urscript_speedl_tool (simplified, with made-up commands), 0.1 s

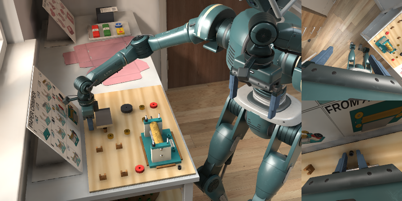R -302 1037 1273, 1 100 0, -19 0 98, 28. L 238 587 789, 0 100 0, -66 0 75, 110. Base. Camera 1065, -2 58 81, 100 4 0

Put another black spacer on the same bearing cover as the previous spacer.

right: speedl(in_tool([0.000, -0.002, 0.005, 0.00, 0.00, 0.00]), a=5)
right: rq_move(189)
left: speedl(in_tool([0.000, 0.000, 0.000, 0.00, 0.00, 0.00]), a=5)
left: rq_move(0)
set_base([0.000, 0.000, 0.00])
